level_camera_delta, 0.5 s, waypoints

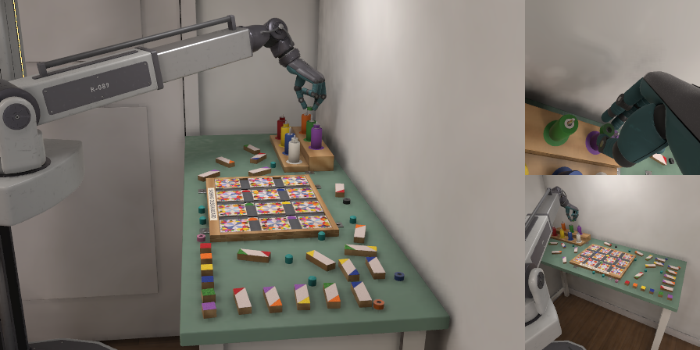R 139 395 1712, -1 100 -1, 98 1 -20, 15, tips 15 32 122, 24 62 123, 6 62 123, -8 30 75, -18 32 67. Base. Camera 557, 0 34 94, 100 0 0

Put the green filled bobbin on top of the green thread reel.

R508506540500497499485t500504499i500499500m501497499r500500498l501500500 B500500500
